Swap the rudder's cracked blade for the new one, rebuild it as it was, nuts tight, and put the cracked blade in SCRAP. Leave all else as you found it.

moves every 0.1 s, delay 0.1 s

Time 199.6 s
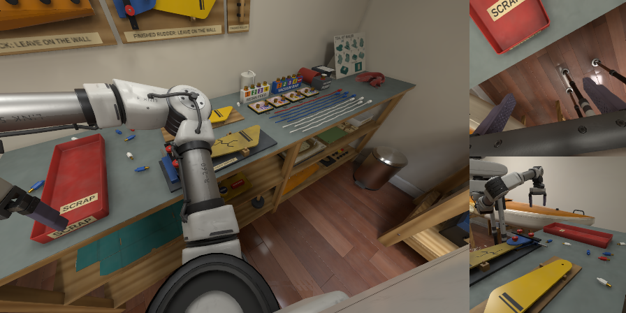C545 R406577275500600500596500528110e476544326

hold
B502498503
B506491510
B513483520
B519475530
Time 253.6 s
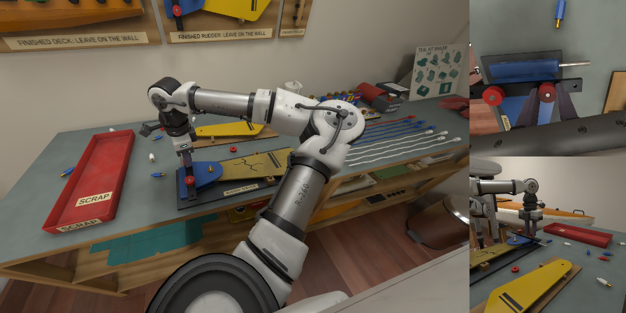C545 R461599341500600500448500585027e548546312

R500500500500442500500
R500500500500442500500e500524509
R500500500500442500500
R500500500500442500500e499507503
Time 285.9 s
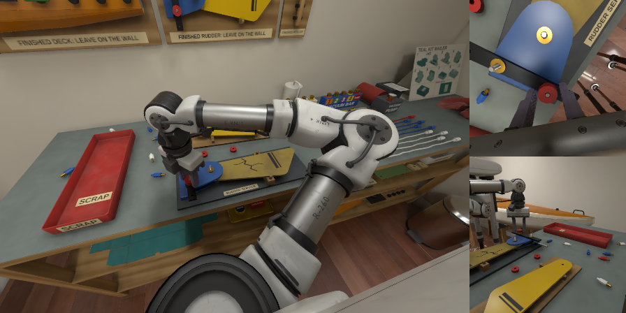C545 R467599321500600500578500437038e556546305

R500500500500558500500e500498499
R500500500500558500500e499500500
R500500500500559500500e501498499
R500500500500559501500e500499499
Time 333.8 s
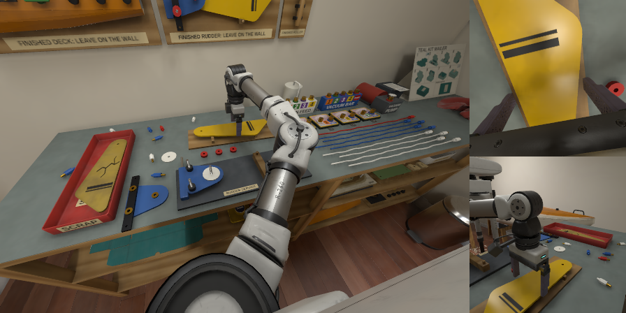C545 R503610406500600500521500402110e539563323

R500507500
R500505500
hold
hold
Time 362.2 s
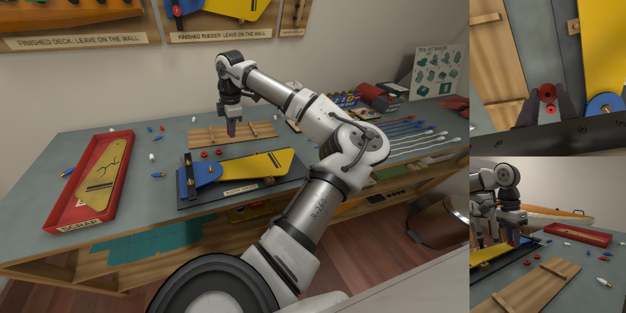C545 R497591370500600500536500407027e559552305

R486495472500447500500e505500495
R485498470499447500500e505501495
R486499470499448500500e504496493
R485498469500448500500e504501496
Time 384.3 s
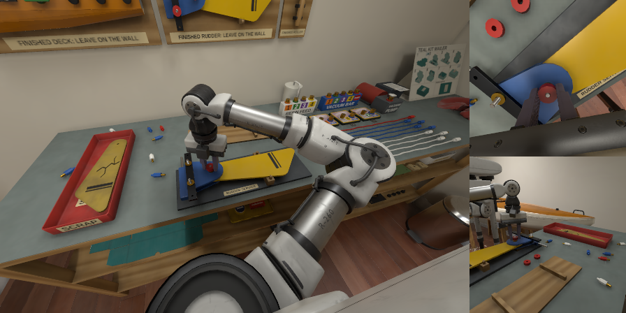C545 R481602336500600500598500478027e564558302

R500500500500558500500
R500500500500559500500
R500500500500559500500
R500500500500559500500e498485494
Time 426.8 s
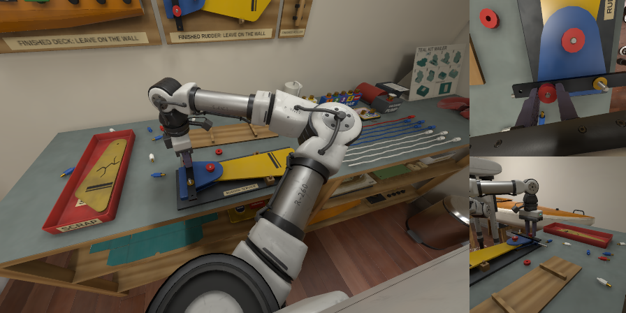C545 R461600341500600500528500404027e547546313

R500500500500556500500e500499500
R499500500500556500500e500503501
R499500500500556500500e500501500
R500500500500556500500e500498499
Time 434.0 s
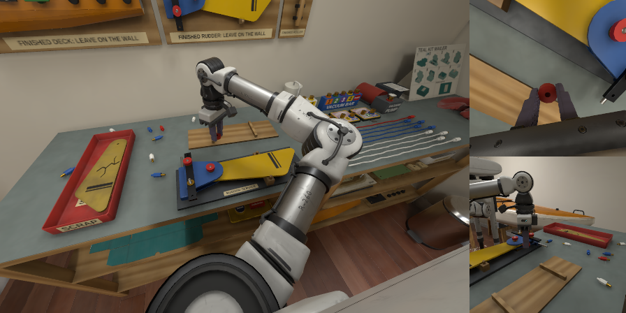C545 R484594370500600500456500410027e552555312

R494481482500443500500e501495497
R493487478499444500500e503492494
R491493473499444500500e504494494
R489495469500444500500e505498495
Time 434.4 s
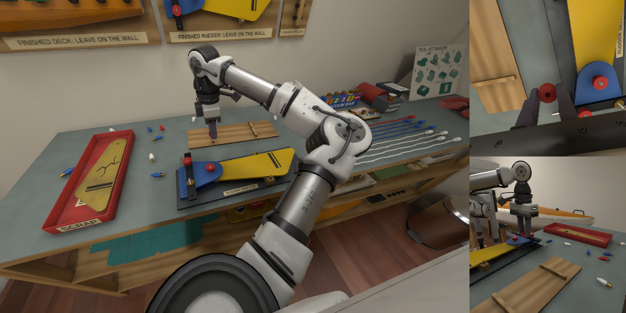C545 R481587361500600500544500410027e553549309

R488498466500443500500e506498494
R488499466499443500500e505500496
R488498466499444500500e504495494
R488499466499444500500e503499497
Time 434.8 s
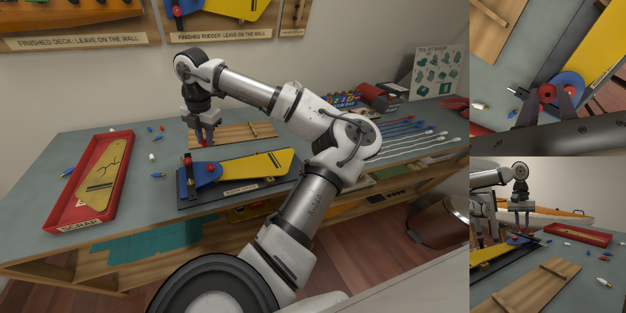C545 R476586348500600500593500462027e555549308

R488498466500443500500e502498497
R488499466500443500500e500500500
R488499466499444500500e499504503
R488498467499445500500e498500502
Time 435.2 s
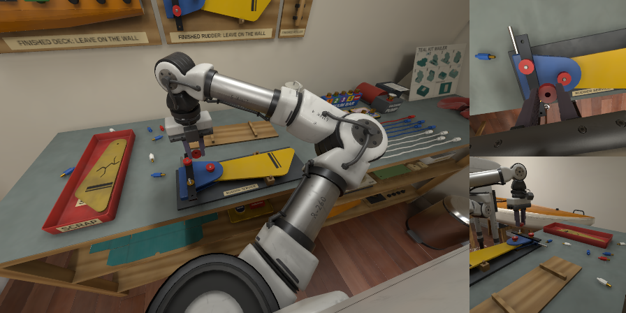C545 R471586332500600500586500551027e555549307

R489499469499449500500e496502504
R491499474500457500500e495508508
R494500484500474500500
hold
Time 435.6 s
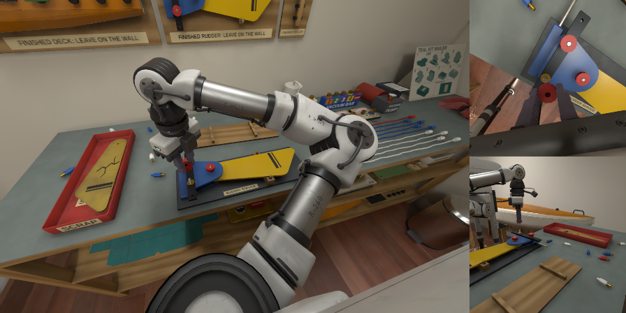C545 R467585322500600500545500589027e554550309

hold
hold
R500509500499495500500
R500517500500490500500
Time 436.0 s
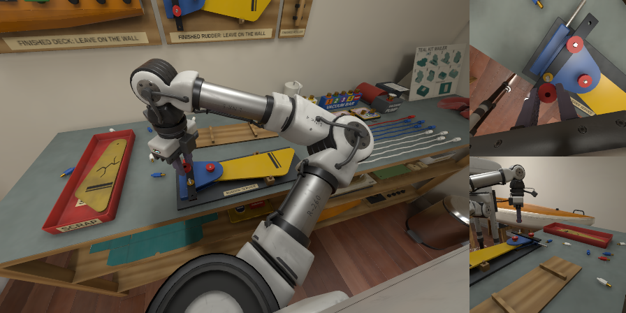C545 R467585321500600500541500591027e554551310

R500521500500488500500
R500519500500489500500
R500516500500493500500
R500514500
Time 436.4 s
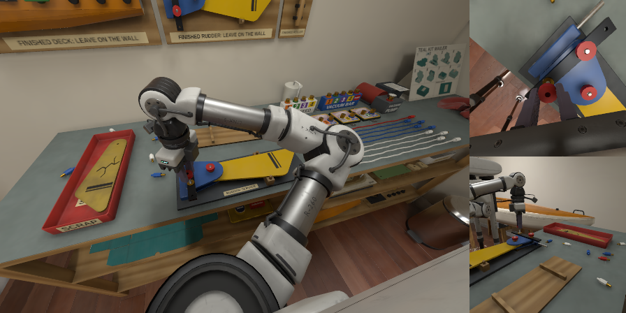C545 R467594321500600499525500597027e554559312

R500513500
R501512500500504500500
R501507500500524500500
R500502500500545500500e504478490
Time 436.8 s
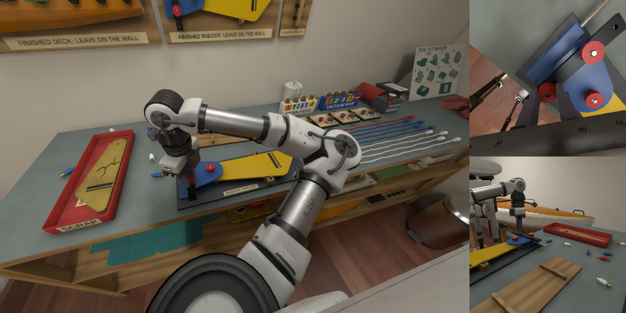C545 R467599321500600500538500593027e555560311

R500501500500557500500
R500501500500559500500
R500501500500559500500e501470486
R500501500500559500500e501480490
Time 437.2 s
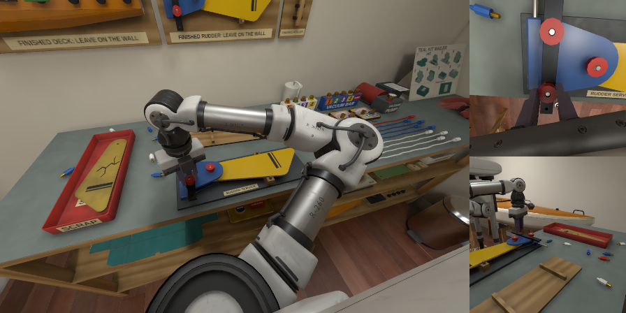C545 R467599321500600500589500545027e556551307

R500501500500560500500e500488494
R500501500500559500500e500499499
R500501500500559500500e500497498
R500501500500559500500e500500500
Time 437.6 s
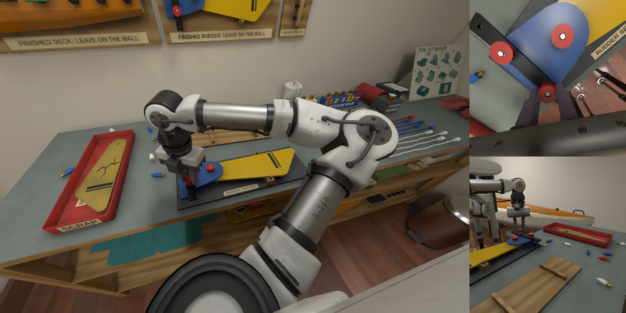C545 R467599321500600500588500453027e556545304

R500501500500559500500e500503502
R500501500500559500500e500499500
R500501500500559500500e500500500
R500501500500559500500e500499499
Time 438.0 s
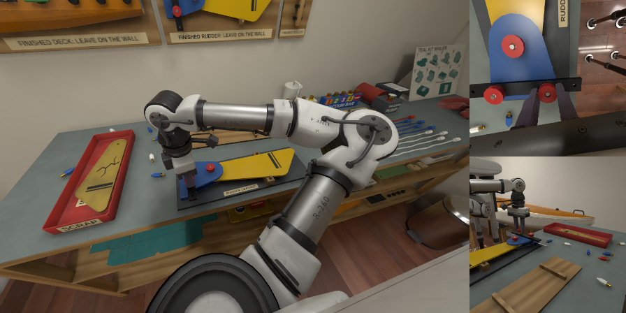C545 R467599321500600500522500402027e556545304

R500501500500559500500e500500500
R500501500500559500500e500504502
R500501500500559500500e500500500
R500501500500559500500e500500500
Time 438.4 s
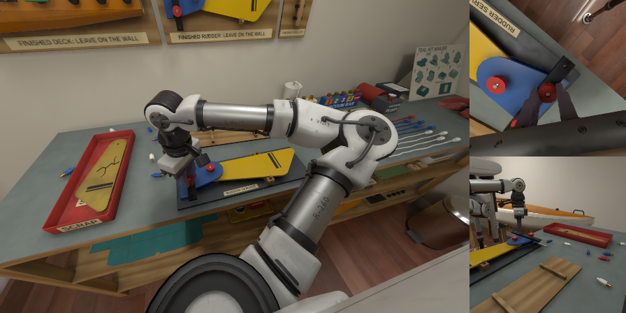C545 R467599321500600500450500413027e556546304

R500501500500559500500e500500500
R500501500500559500500e500499500
R500501500500559500500e500502501
R500501500500559500500e500500500
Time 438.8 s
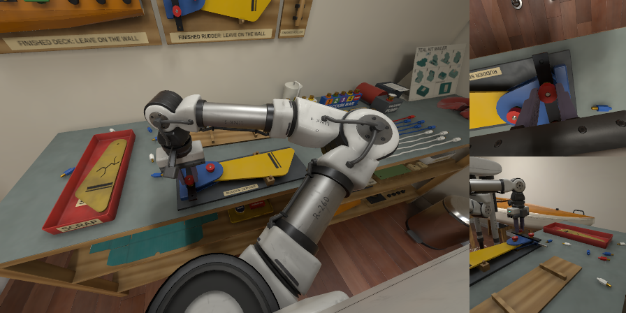C545 R467599321500600500402500480027e556545304

R500501500500559500500e500499499
R500501500500559500500e500500500
R500500500500559500500e500497498
R500500500500559500500e500500500
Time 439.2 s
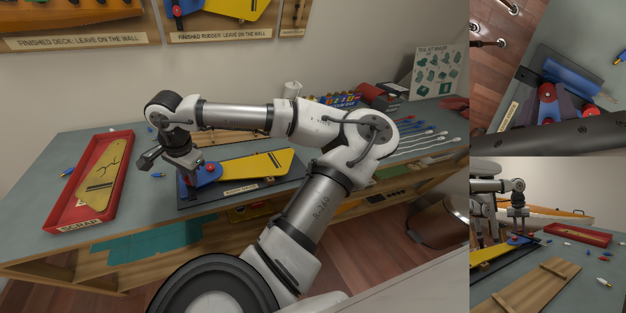C545 R467599321500600500420500560027e556545304

R500500500500559500500e500494497
R500500500500555500511
R500500500500536500500
R500500500500515500500
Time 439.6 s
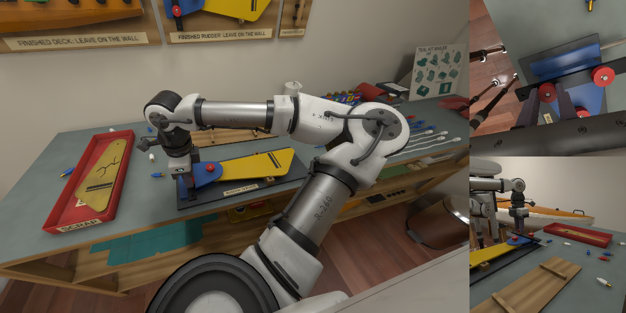C545 R467599321500600500491500600034e556540302

hold
hold
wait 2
R500500500500476500500
R500500500500453500500e502527514
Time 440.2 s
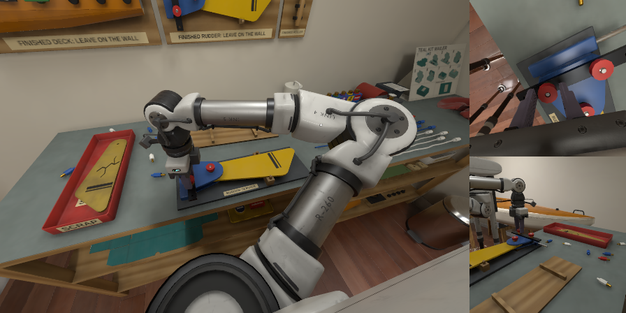C545 R467599321500600500491500600038e556541302

R500501501500442500500
R500501501500442500500
R500500500500442500500
R500499500500442500500e499518508
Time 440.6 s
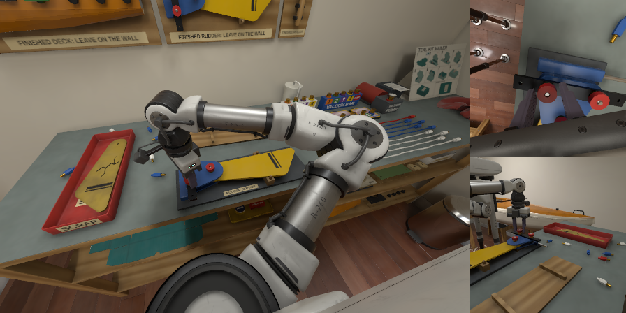C545 R467599321500600500421500561038e556553308

R500500500500441500500e499511505
R500500500500441500500e501500500
R500500500500442500500e500499500
R500500500500442500500e500497499
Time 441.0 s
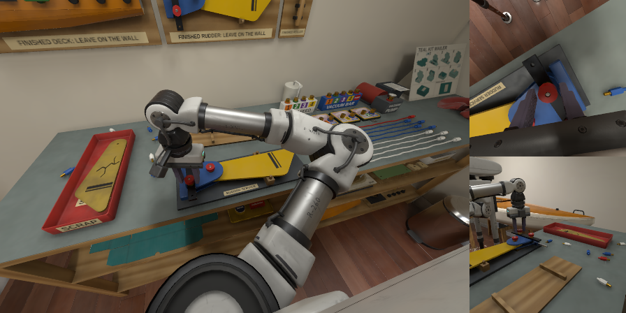C545 R467599321500600499400500491038e556555309

R500500500500441500500e499499500
R500500500500441500500e501500500
R500500500500442501500e501498498
R500500500500442501500e500503500
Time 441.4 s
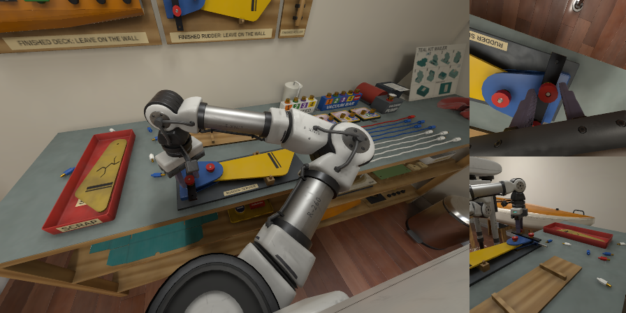C545 R467599321500600500449500414038e556555309

R500500500500442500500e500500500
R500500500500441500500e499504502
R500500500500441500500e500499500
R500500500500441500500e500500500
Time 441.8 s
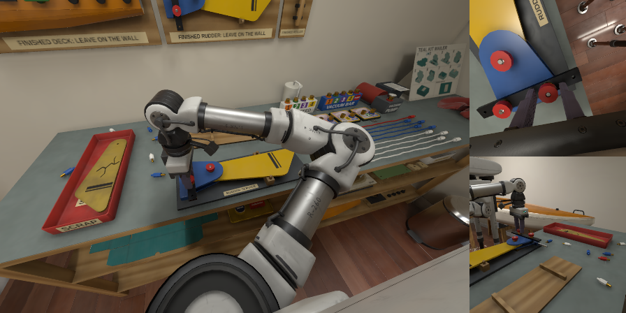C545 R467599321500600500520500402038e556555309

R500500500500442500500e500497499
R500500500500442500500e500498499
R500500500500442500500e499501501
R500500500500441500500e501498499
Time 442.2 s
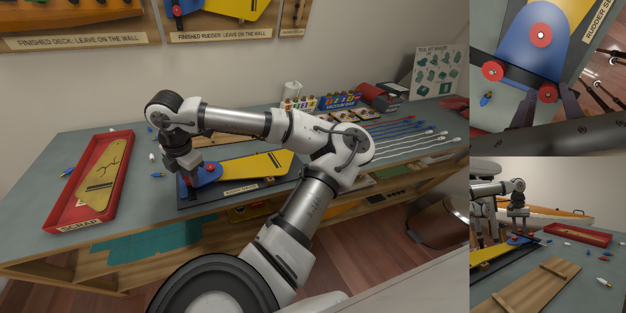C545 R467599321500600500591500459038e556555309

R500500500500441500500e500504502
R500500500500442500500e500500500
R500500500500442500500e500503501
R500500500500445500462e499497499
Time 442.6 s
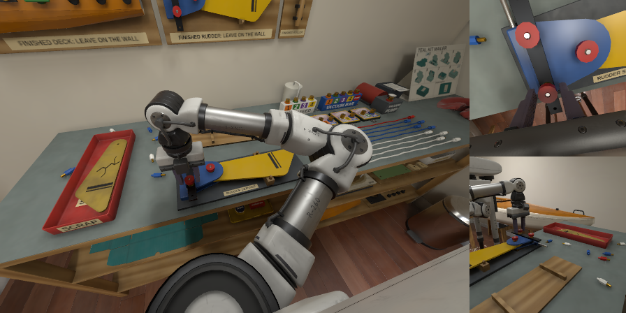C545 R467599321500600500595500531038e556556309

R500500499500464500500
R500500500500485500500e500497499
hold
hold
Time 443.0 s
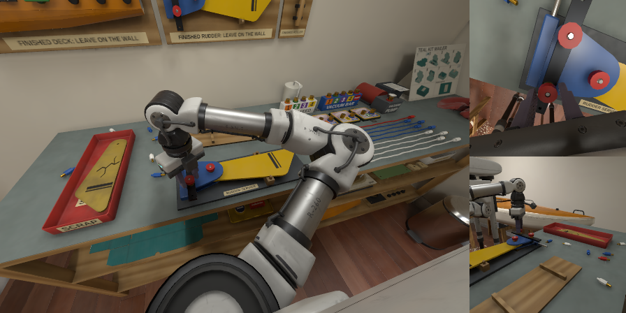C545 R467599321500600500566500575028e556555309

hold
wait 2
R500500500500524500500
R500500500500547500500
R500500500500558500500e501470485
